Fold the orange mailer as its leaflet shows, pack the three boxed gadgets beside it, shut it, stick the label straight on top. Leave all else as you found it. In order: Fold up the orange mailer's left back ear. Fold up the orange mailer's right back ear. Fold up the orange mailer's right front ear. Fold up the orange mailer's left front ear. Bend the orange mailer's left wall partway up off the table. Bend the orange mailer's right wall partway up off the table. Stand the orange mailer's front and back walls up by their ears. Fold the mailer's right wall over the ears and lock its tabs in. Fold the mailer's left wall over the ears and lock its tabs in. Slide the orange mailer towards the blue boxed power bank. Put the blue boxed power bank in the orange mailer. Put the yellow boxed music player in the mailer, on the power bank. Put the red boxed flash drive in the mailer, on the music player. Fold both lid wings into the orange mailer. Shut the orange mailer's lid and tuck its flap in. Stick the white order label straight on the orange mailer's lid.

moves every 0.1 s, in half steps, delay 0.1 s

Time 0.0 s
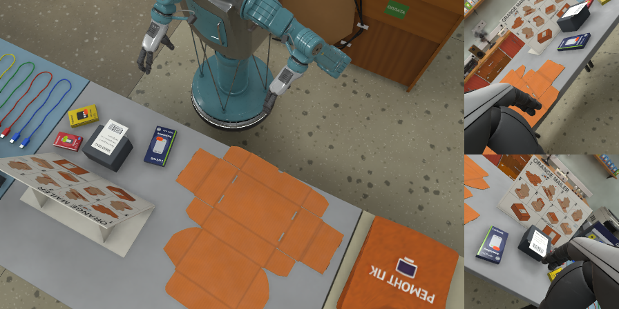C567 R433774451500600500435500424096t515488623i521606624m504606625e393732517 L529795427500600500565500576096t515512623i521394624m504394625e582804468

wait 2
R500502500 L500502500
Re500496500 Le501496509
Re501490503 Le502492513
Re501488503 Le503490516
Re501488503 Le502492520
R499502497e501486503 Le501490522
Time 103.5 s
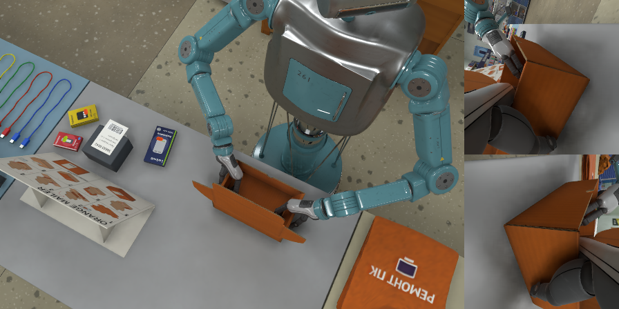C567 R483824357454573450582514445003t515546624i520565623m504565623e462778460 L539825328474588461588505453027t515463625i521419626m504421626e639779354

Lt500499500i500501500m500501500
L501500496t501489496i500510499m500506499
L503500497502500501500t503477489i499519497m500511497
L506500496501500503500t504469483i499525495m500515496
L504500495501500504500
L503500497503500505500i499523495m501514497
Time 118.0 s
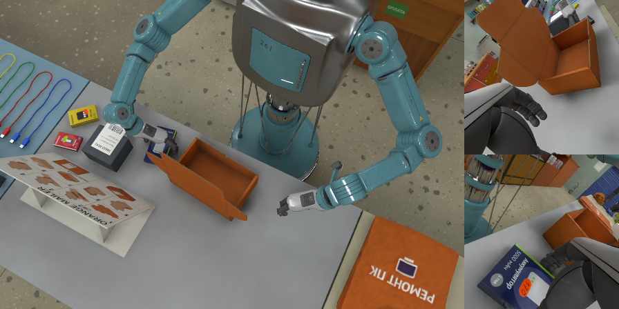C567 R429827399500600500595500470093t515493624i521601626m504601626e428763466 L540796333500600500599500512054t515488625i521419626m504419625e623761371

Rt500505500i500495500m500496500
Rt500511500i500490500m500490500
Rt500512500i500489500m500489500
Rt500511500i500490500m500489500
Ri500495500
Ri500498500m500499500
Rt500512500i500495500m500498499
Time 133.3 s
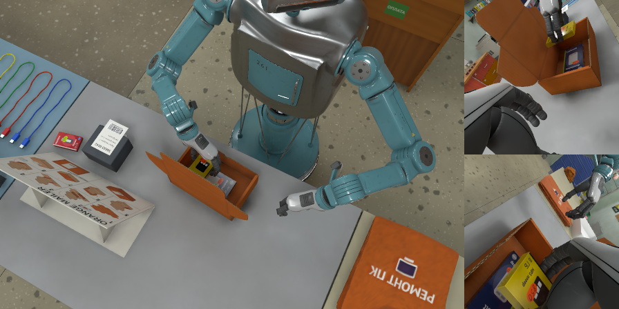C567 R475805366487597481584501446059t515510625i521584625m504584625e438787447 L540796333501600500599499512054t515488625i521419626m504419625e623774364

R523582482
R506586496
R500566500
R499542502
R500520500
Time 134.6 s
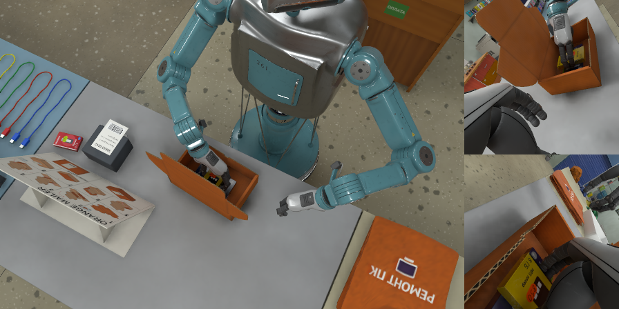C567 R477822365487597480584500446062t515508625i521585626m504585626e442794451 L540796333501600500599499512054t515488625i521419626m504419625e623774364

R500456500t500498500i500503500m500503500
R497420501t500493500i500507500m500507500
R490400505500502500500
R455420527498508499500t500495500i500504500
R418454550498516499500
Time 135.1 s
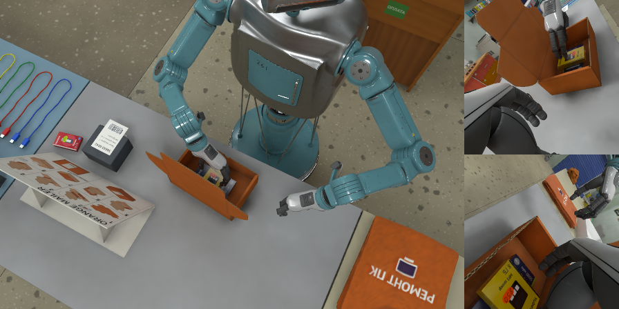C567 R473803367486597479583500444077t515501625i521593625m504593626e437787448 L540796333500600500599499512054t515488625i521419626m504419625e623774364

R396480564499520497500
R390492564499522497500e455504584
R387498559500522500500
R386500556500524500500
R383498551498528499500
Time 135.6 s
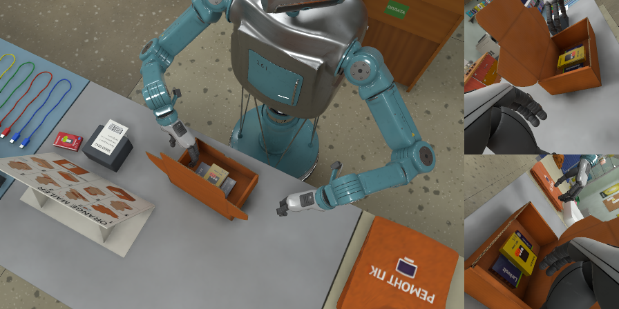C567 R444800384484597481570498428078t515500625i521593625m504593626e425787470 L540796333500600500599499512054t515488625i521419626m504419625e623774364

R381498546498528499500
R378500541499530502500
R378502537499532502500
R378502530500534500500
R375502525500536500500
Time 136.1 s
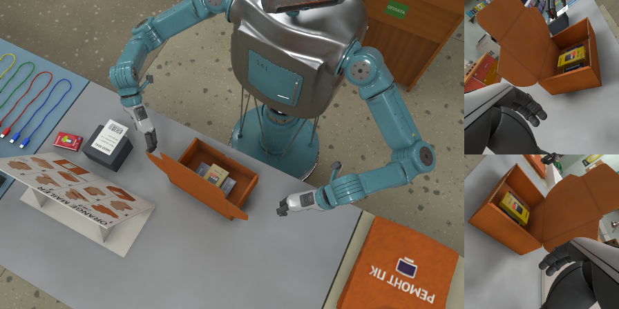C567 R411800395479597485546496411078t515500625i521593625m504593626e419782486 L540796333500600500599499512054t515488625i521419626m504419625e623774364

R373502520499536502500
R374504516501538503500
R373506514502540501500
R373510512502540501500
R373516508502540501500
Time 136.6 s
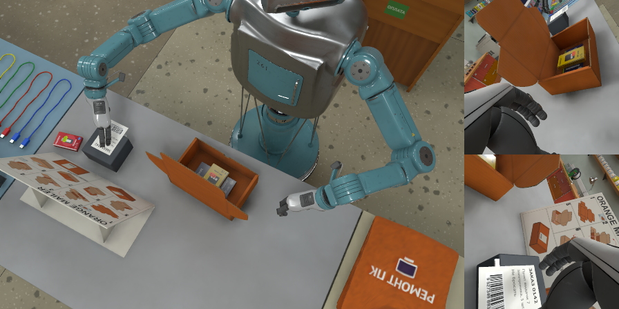C567 R380801400476597493516497401078t515500625i521593625m504593626e417777485 L540796333501600500599499512054t515488625i521419626m504419625e623774364

R376520504502542501500
R382526500504540499500
R390530501504538499500
R425524498504526501500 L500500500
R469510498501512503500
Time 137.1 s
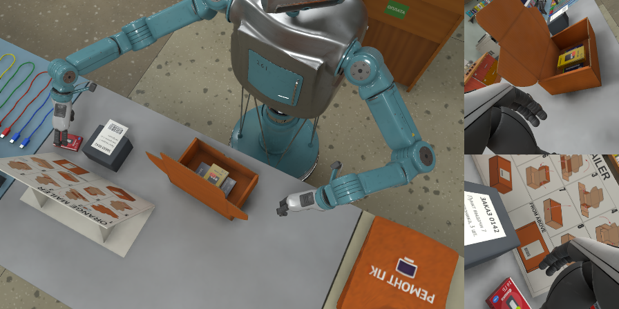C567 R348808402478597505480500402078t515500625i521593625m504593626e416769469 L540796333501600500599499512054t515488625i521419626m504419625e623774364

hold
hold
hold
hold
R501532498502502501500t500502500i500498500m501498500
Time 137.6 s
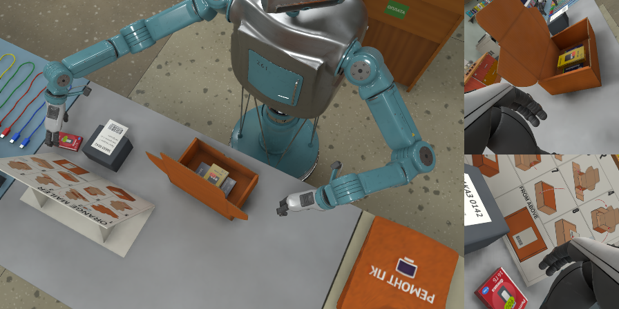C567 R347808402477597505478500402078t515500625i521593625m504593626e416769469 L540796333501600500599499512054t515488625i521419626m504419625e623774364

R501562498502504501500t500503500i500497500m501499499
R501568498500504500500t500501500i500498500m500498500
R500554500t500503500i500498500m500499500
R502548501t500510500i500493500m500496500
R500544500t500501500i500499500m500499500
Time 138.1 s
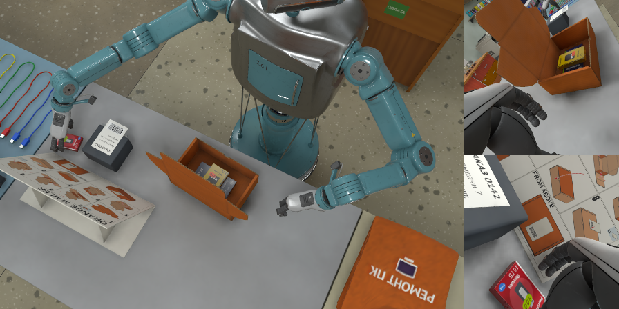C567 R348822402477597506476500403072t515503625i521590625m504591625e418773466 L540796333501600500599499512054t515488625i521419626m504419625e623774364

R500528500t500498500i500502500
hold
Rm500501500
Ri500502500
Rt500501500i500498500m500497500
Rt500507500i500492500m500491500
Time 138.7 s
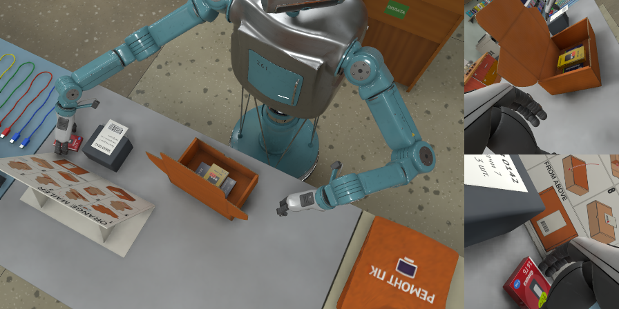C567 R348827402477597506476500403072t515503625i521590625m504590625e419774466 L540796333501600500599499512054t515488625i521419626m504419625e623774364

Rt500510500i500489500m500488500
Rt500510500i500488500m500488500
Rt500509500i500488500m500493500
Rt500499500i501495500m500499500
Rt500500499i500499500m500499500
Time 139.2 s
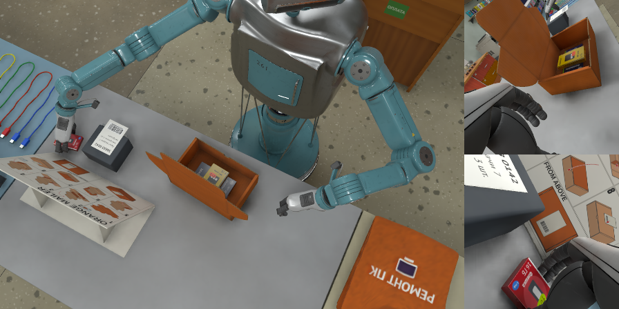C567 R348827402477597506476500403052t515511625i521578626m504578626e419774466 L540796333501600500599499512054t515488625i521419626m504419625e623774364

Rt501508499i500496499m500496499
Rt501517498i500491498m500494498
Rt501519498i500489498m500493498
Rt501520497i500487498m500491498
R498498499
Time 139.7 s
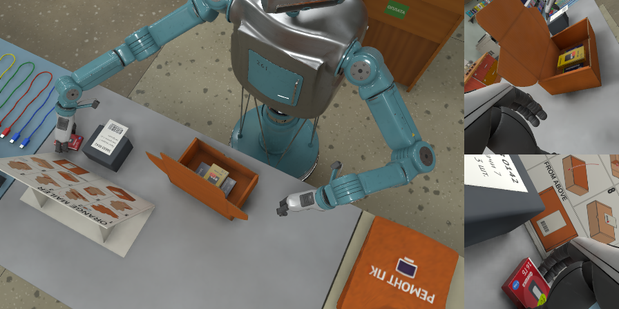C567 R348827402477597506476500403049t515513624i521577625m504577625e419774466 L540796333501600500599499512054t515488625i521419626m504419625e623774364

R498496499
R500488500
R500476500
R500458500
R501440498
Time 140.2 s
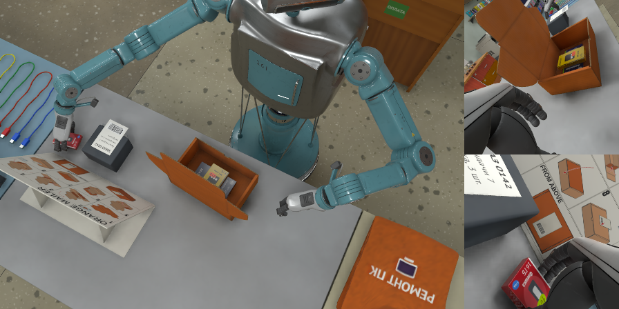C567 R348820402477597506476500403049t516513624i521577625m504577625e418773467 L540796333501600500599499512054t515488625i521419626m504419625e623774364

R500428500
R500428500
R500452500
hold
hold
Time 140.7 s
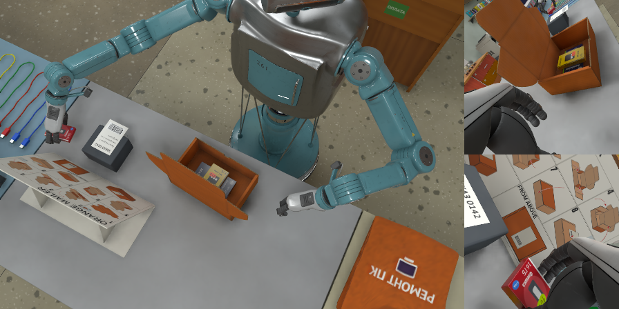C567 R348808402477597506476500403049t516513624i521577625m504577625e416769468 L540796333501600500599499512054t515488625i521419626m504419625e623774364

hold
hold
hold
R549480500499486497500
R599462500497470495500
R626460503497464495500
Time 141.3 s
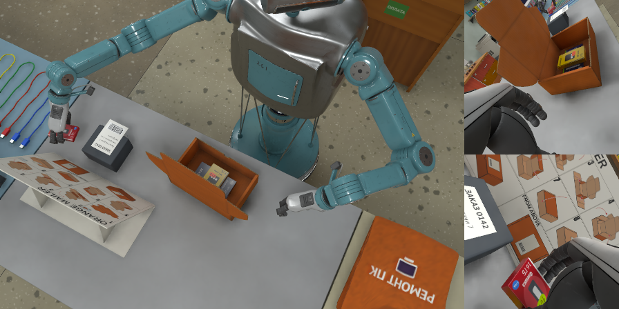C567 R358804401477597503486500401049t516513624i521577625m504577625e416773475 L540796333501600500599499512054t515488625i521419626m504419625e623774364

R629472499499462496500
R631484494499460496500t499519497
R632490492499460497500
R632496490499460497500
R631500487499462497500
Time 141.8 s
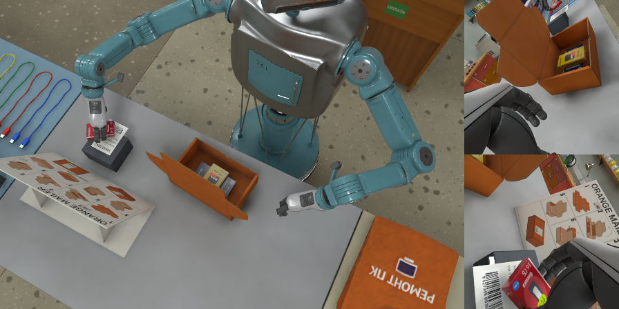C567 R392799399479598494521499402049t514513624i521576625m504577625e418780486 L540796333501600500599499512054t515488625i521419626m504419625e623774364

R630502483498462499500
R632502479498462499500
R631502475498464499500
R629500470498466499500t502519498
R624500464500466500500
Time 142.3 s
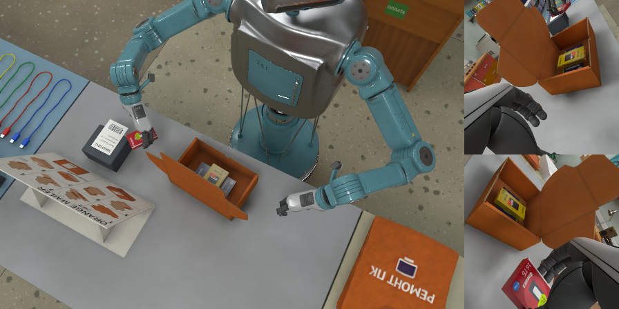C567 R427800393482597486552497415049t514513624i521576625m504577625e422785481 L540796333501600500599499512054t515488625i521419626m504419625e623774364

R622502459500466500500
R620502452500468500500
R618502445500470500500
R614504437502472501500
R608506431501472503500
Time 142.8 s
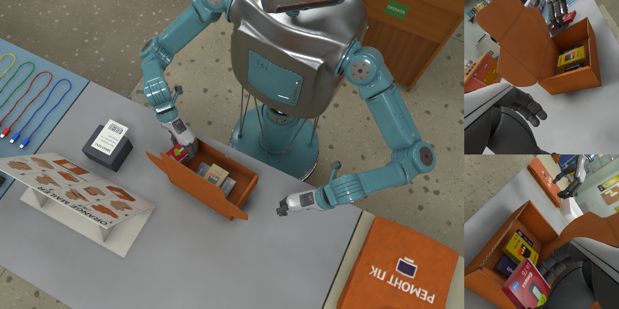C567 R461801377486597482576499435049t515512624i521576625m504576625e430788461 L540796333501600500599499512054t515488625i521419626m504419625e623774363

R600514428499474502500
R590528435499478502500
R556558460499486502500
R522582484
R503574499
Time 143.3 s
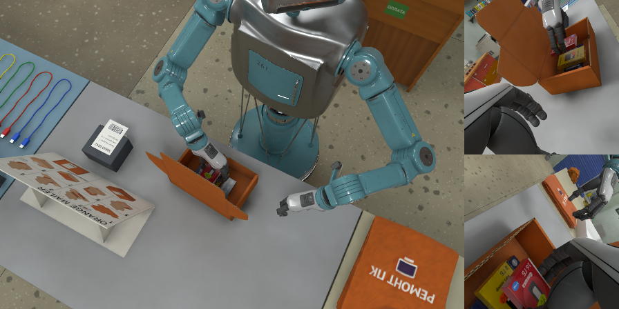C567 R477812365486597481584501446049t515512624i521576625m504576625e441791447 L540796333501600500599499512054t515488625i521419626m504419625e623774364

R498548499
R500522500
R499508502
hold
hold
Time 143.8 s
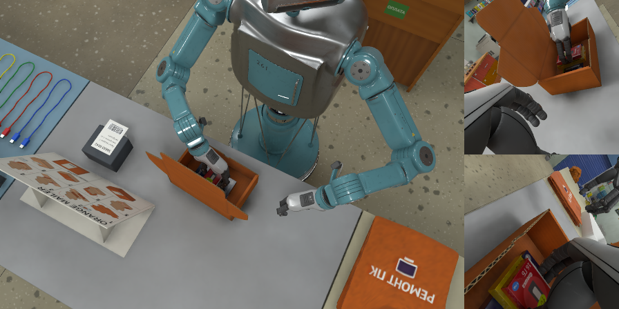C567 R477818365487597479584500446049t515512624i521576625m504576625e441793450 L540796333501600500599499512054t515488625i521419626m504419625e623774364

Rt501515498i500492499m500495499
R497504501t500505500i500497500m500498500
R497502501t500499500i500501500m500501500
R498498499t500499500i500501500m500501500
R500486500t500499500i500502500m500502500
R500466500t500499500i500503500m500503500
R499428502500498500500t500495500i500507500m500507500
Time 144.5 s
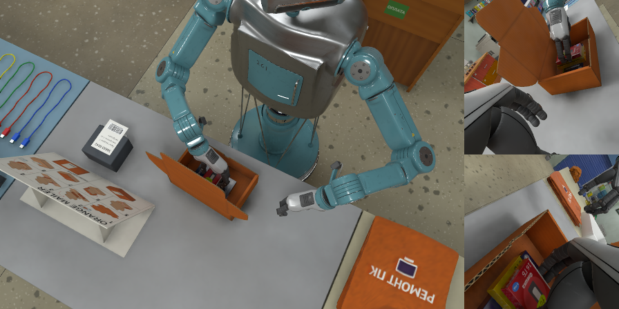C567 R477813365487597480584501446055t515509625i521579625m504579625e441792448 L540796333501600500599499512054t515488625i521419626m504419625e623774364

R492402506497494501500t500494500i500509500m500509500
R459410528492478504500t500496500
R427430553485460508500t500499500
R408442566478452507500t500501500
R411448563478452507500
